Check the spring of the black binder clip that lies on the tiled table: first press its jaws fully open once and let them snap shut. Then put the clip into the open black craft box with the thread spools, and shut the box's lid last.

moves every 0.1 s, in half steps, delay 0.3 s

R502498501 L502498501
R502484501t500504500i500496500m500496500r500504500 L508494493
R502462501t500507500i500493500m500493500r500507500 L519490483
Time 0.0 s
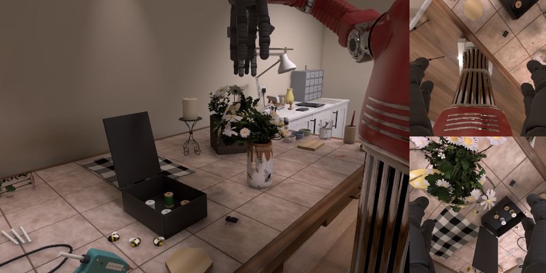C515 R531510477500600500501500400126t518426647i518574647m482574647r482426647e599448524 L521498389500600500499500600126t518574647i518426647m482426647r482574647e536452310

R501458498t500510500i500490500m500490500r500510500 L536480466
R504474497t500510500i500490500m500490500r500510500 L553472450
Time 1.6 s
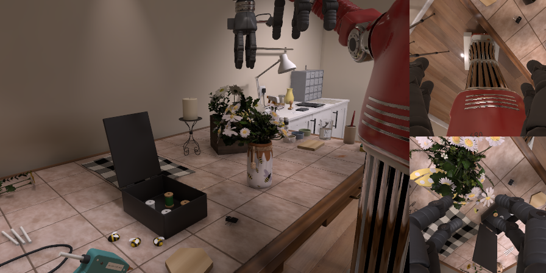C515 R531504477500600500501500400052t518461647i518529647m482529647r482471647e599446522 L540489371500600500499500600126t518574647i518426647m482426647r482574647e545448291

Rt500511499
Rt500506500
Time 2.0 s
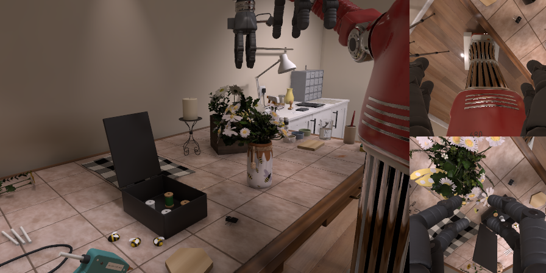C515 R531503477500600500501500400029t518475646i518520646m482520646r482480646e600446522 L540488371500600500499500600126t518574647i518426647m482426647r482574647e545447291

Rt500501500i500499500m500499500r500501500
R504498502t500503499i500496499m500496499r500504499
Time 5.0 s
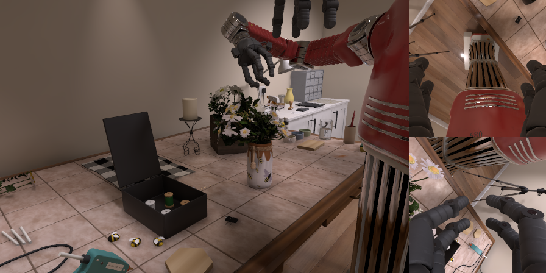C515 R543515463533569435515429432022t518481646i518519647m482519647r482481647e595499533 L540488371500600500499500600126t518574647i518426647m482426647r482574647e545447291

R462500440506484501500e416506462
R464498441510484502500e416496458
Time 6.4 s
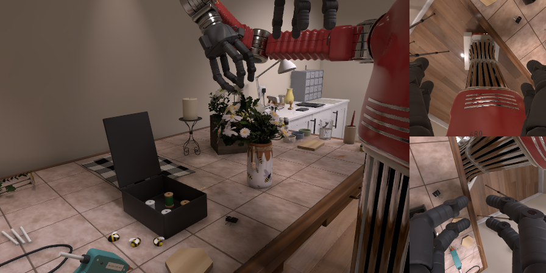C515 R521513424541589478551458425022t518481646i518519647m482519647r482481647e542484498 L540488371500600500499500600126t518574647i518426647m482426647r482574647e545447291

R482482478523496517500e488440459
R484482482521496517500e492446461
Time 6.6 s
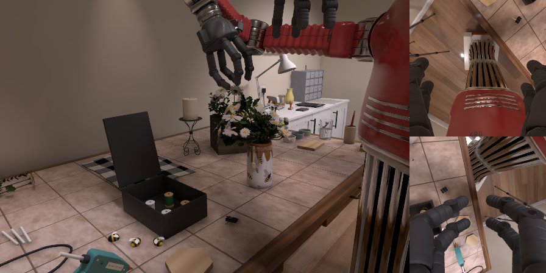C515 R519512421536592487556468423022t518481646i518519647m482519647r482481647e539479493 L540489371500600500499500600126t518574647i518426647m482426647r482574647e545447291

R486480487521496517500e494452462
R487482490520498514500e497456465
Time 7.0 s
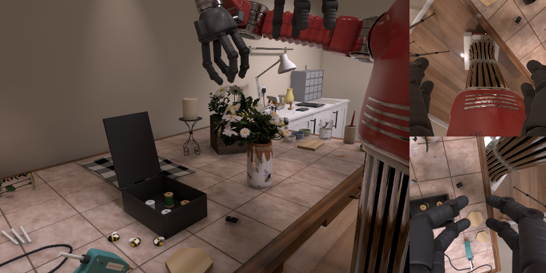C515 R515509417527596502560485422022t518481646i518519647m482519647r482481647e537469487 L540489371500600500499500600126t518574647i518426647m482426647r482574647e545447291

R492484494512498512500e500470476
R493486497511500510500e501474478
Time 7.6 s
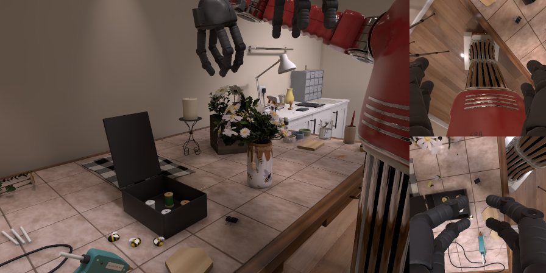C515 R511505415514597519562506422022t518481646i518519647m482519647r482481647e537458478 L540489371500600500499500600126t518574647i518426647m482426647r482574647e545447291

hold
hold
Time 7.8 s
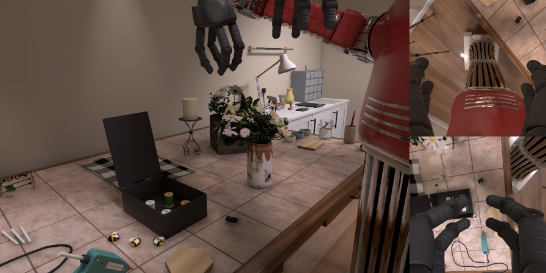C515 R510504415512597522562511422022t518481646i518519647m482519647r482481647e537456476 L540489371500600500499500600126t518574647i518426647m482426647r482574647e545447291

R501526498501496498500e500496496
R499558493504490497500e501490489
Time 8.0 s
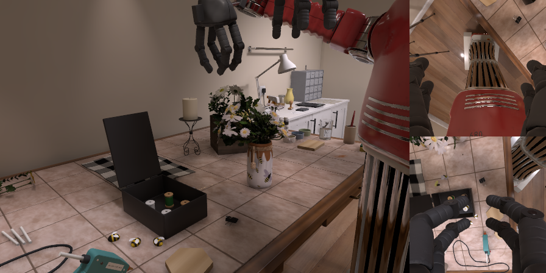C515 R510504415511597523562511422022t518481646i518519647m482519647r482481647e537455476 L540489371500600500499500600126t518574647i518426647m482426647r482574647e545447291

R499584493504486495500e495498482
R500596491503484493500e484524483 L503498499
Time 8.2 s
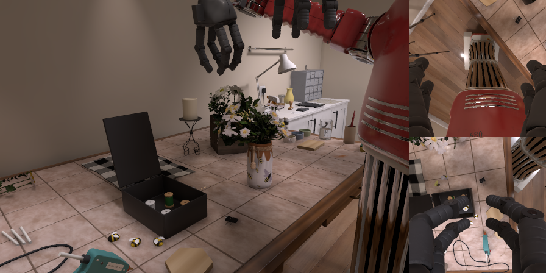C515 R510504415511597523562511422022t518481646i518519647m482519647r482481647e537455476 L540489371500600500499500600126t518574647i518426647m482426647r482574647e545447291

R501608494503484493500e475546484
R500610496503484493500e474554485
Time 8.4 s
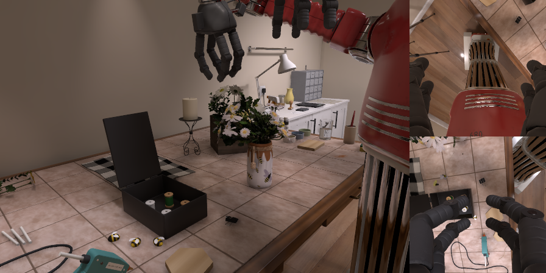C515 R509512414511596525565511425022t518481646i518519647m482519647r482481647e537454474 L540488371500600500499500600126t518574647i518426647m482426647r482574647e545447291

R502610496503484493500
R502612496503482493500
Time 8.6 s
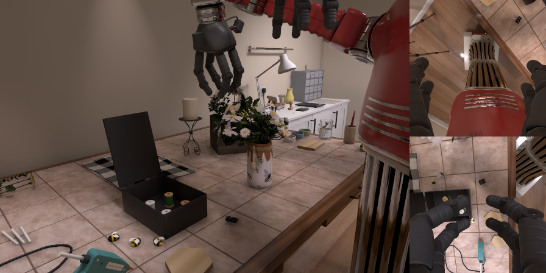C515 R509520414512596526569511428022t518481646i518519647m482519647r482481647e536456473 L540489371500600500499500600126t518574647i518426647m482426647r482574647e545447291

R503610499503482493500
R505610503502484492500
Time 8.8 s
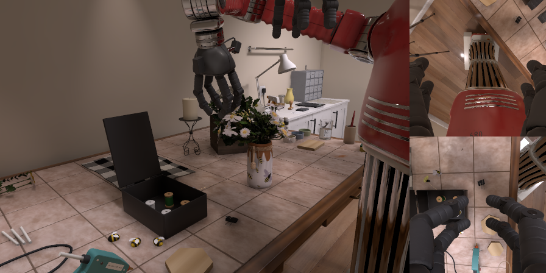C515 R509531413514595528573510432022t518481646i518519647m482519647r482481647e533462471 L540489371500600500499500600126t518574647i518426647m482426647r482574647e545447291

R506612507502484492500
R506608510503484493500e488574488 Le500502500
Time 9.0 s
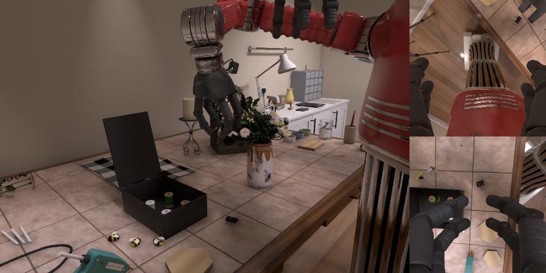C515 R509546413515594531578508438022t518481646i518519647m482519647r482481647e530471468 L540489371500600500499500600126t518574647i518426647m482426647r482574647e545447291

R509606513503484493500
R510598516502484492500
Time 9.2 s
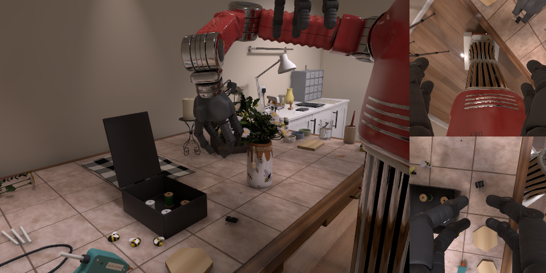C515 R509555413516593532581506442022t518481646i518519647m482519647r482481647e529475467 L540489371500600500499500600126t518574647i518426647m482426647r482574647e545447291

R511584519501486494500
R512570517502490496500
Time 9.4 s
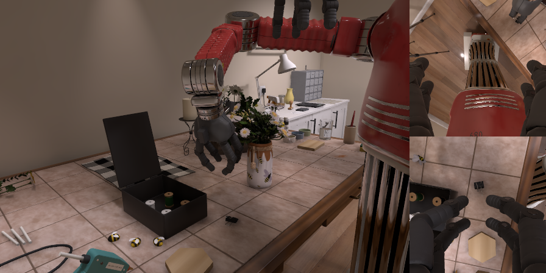C515 R510567414517592534585504447022t518481646i518519647m482519647r482481647e527482466 L540489371500600500499500600126t518574647i518426647m482426647r482574647e545447291

R510550516501494498500
R509538513501496498500
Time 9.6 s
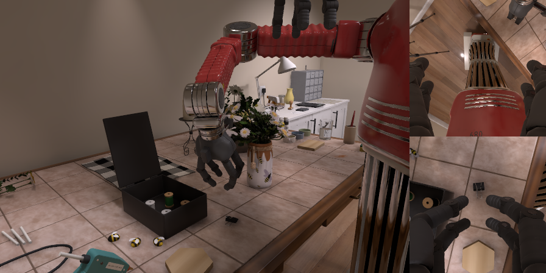C515 R511580417518591537588501453022t518481646i518519647m482519647r482481647e527492464 L540489371500600500499500600126t518574647i518426647m482426647r482574647e545447291

R505520509
R503506504
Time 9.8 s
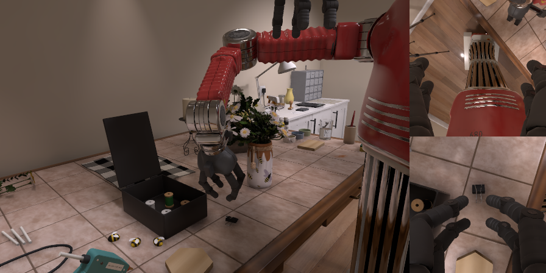C515 R512585418518591537589501455022t518481646i518519647m482519647r482481647e527494464 L540489371500600500499500600126t518574647i518426647m482426647r482574647e545447291

hold
hold
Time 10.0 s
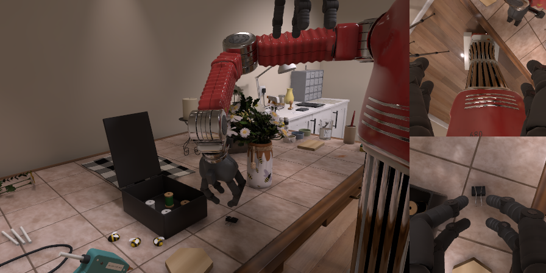C515 R513590420518591538590500457022t518481646i518519647m482519647r482481647e527497465 L540489371500600500499500600126t518574647i518426647m482426647r482574647e545447291

R506506510t500503500i500496500m500496500r500504500
R509514518t500505500i500495500m500495500r500505500
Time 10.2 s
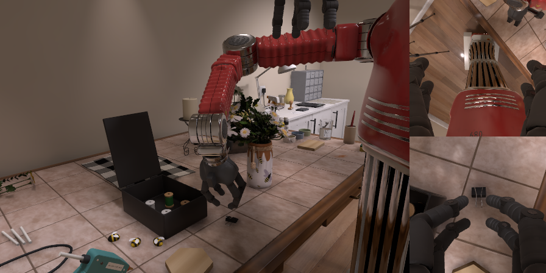C515 R513591420518591538590500457022t518481646i518519647m482519647r482481647e527497465 L540489371500600500499500600126t518574647i518426647m482426647r482574647e545447291

R512520521i500495500m500495500r500505500
R512518517t500505500i500495500m500495500r500505500
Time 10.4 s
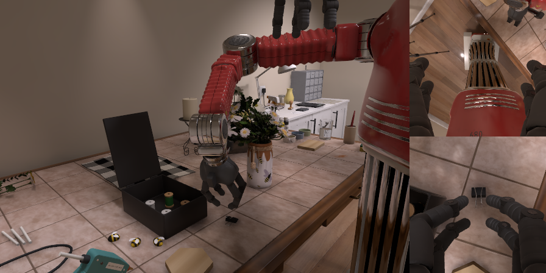C515 R513591420518591538590500457021t518481646i518519647m482519647r482481647e527497465 L540489371500600500499500600126t518574647i518426647m482426647r482574647e545447291

R511516514t500505500i500495500m500495500r500505500
R508514511t500505500i500495500m500495500r500505500
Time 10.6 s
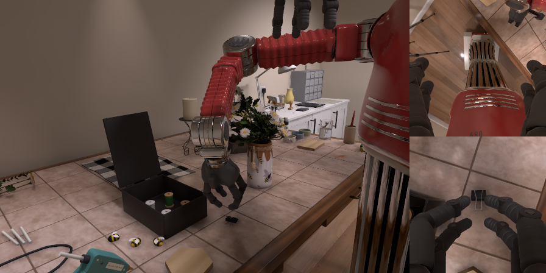C515 R514593423518591538590500457014t518485646i518515647m482515647r482485647e528498467 L540489371500600500499500600126t518574647i518426647m482426647r482574647e545447291

R506514510t500505500i500495500m500495500r500505500
R505514509t500505500i500494500m500494500r500506500
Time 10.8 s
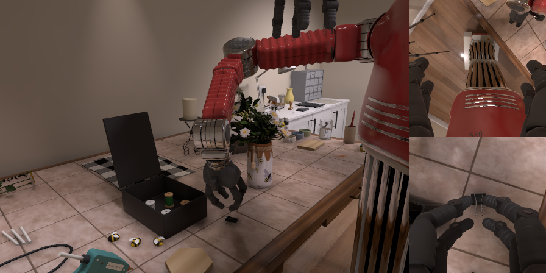C515 R515595424518591538590500457011t518487646i518513647m482513647r482487647e528499467 L540489371500600500499500600126t518574647i518426647m482426647r482574647e545447291

R504512506t500505500i500494500m500494500r500506500
R503508504t500502499i500496498m500496498r500504498
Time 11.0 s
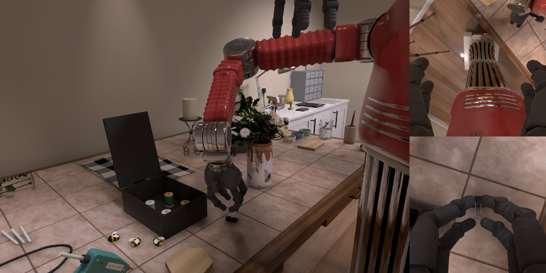C515 R516597425518591538590500457003t518491646i518510647m482510647r482490647e528500468 L540489371500600500499500600126t518574647i518426647m482426647r482574647e545447291

R503506504t500511494i500483491m500483491r500517491
R504506502t500506498i500490496m500490496r500510496
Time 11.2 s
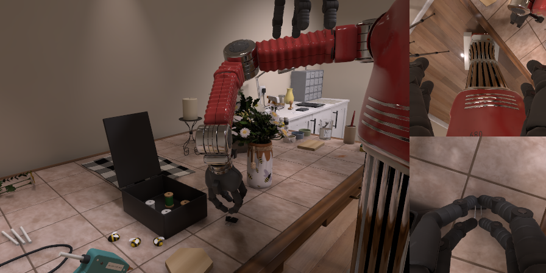C515 R516598426518591538590500457000t518493647i518508647m482508647r482492647e528501469 L540489371500600500499500600126t518574647i518426647m482426647r482574647e545447291

R504512502t500504499i500494498m500494498r500506498
R502514501t500503499i500495498m500495498r500505498
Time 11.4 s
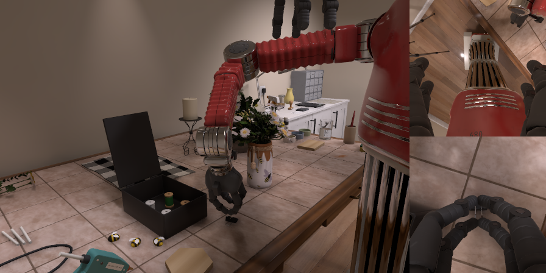C515 R516600426518591538590500457000t518494646i518506646m482506646r482494646e528502469 L540489371500600500499500600126t518574647i518426647m482426647r482574647e545447291

R501516498
R500516496
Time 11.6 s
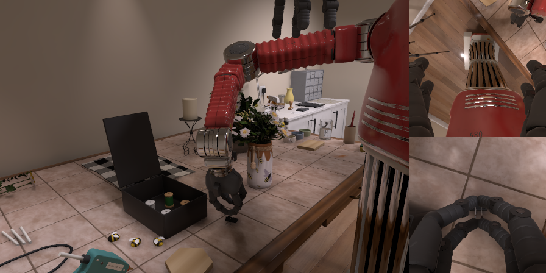C515 R516601426518591538590500457000t518494647i518506647m482506647r482494647e529502468 L540489371500600500499500600126t518574647i518426647m482426647r482574647e545447291

R500522496i500495498m500495498
R501526498m500496498r500504498
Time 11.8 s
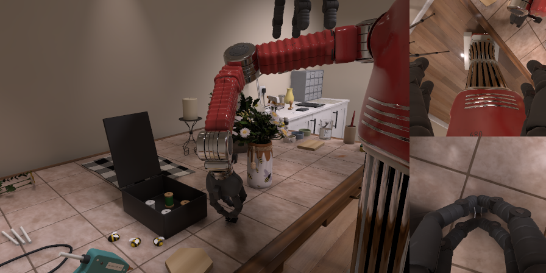C515 R516602426518591538590500457000t518494647i518506647m482506646r482494646e529503468 L540489371500600500499500600126t518574647i518426647m482426647r482574647e545447291

R502526501
R503526504m500497499r500503499
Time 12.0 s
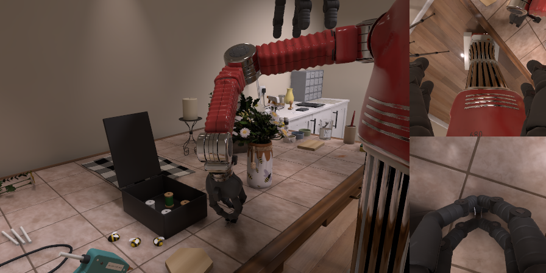C515 R516603426518591538590500457000t518494647i518506647m482506646r482494646e529504468 L540488371500600500499500600126t518574647i518426647m482426647r482574647e545447291

Rt500503499r500502500
R506520507t500503498m500498500
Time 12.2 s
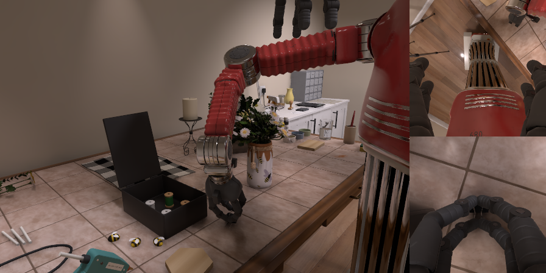C515 R516605425518591538590500457000t518494646i518506647m482506645r482495645e529505467 L540489371500600500499500600126t518574647i518426647m482426647r482574647e545447291

Rr500501500
R506520507t500502498i500496497m500499500
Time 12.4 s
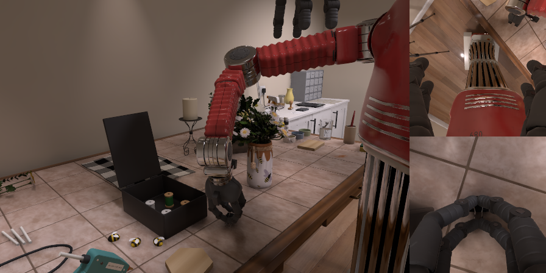C515 R515606425517591537590501457000t518494646i518506647m482506644r482495644e529506467 L540488371500600500499500600126t518574647i518426647m482426647r482574647e545447291

R506518507i500496498r500500501
R504504506m500500501r500500501
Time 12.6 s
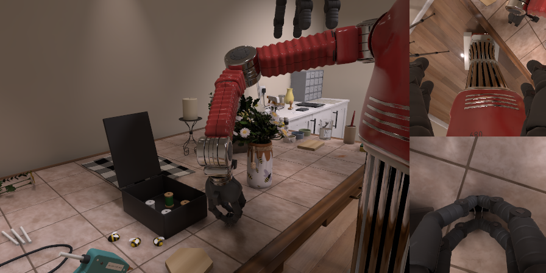C515 R515606425517591537590501457000t518493646i518506647m482506644r482495644e529506467 L540489371500600500499500600126t518574647i518426647m482426647r482574647e545447291

R505488504r500499501
R506472507m500501501
R506464505
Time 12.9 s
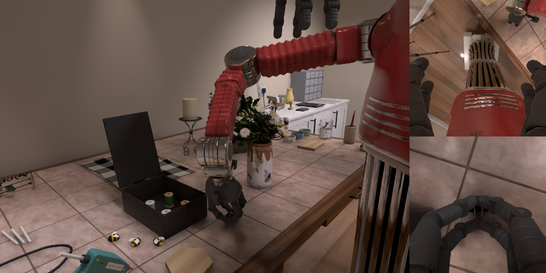C515 R515606425517591537590501457000t518493646i518506646m482506643r482495643e529506467 L540489371500600500499500600126t518574647i518426647m482426647r482574647e545447291

R504474502
R500486500
